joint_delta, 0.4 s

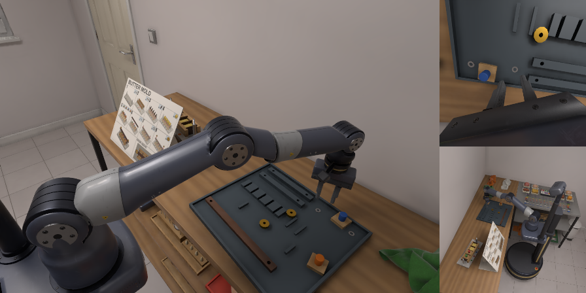R joints 24 80 14 0 86 -44, 691 -275 68, 0 0 -100, -35 94 0, 33. Torso joints 575. Base. Camera 69 -471 649, 55 61 -57, 74 -67 0

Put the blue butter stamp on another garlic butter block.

R499499502500499501500 B500438500
